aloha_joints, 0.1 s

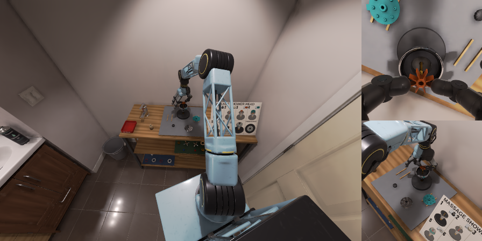R joints 24 50 17 77 -16 54 -94, 846 -189 181, 3 1 -100, -1 100 1, 27, tips 0 -28 158, 30 95 176, 0 23 160, -30 95 176. Torso joints 578. Camera 14 173 908, 63 -25 -73, -37 -93 0
[0.419, 0.871, 0.301, 1.351, -0.272, 0.935, -1.640, 0.18, 0.000, -0.028, 0.158, 0.030, 0.095, 0.176, 0.000, 0.023, 0.160, -0.030, 0.095, 0.176, 0.578]

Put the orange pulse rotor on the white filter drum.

[0.420, 0.874, 0.301, 1.349, -0.270, 0.934, -1.639, 0.08, 0.000, -0.021, 0.156, 0.030, 0.095, 0.176, 0.000, 0.013, 0.156, -0.030, 0.095, 0.176, 0.578]
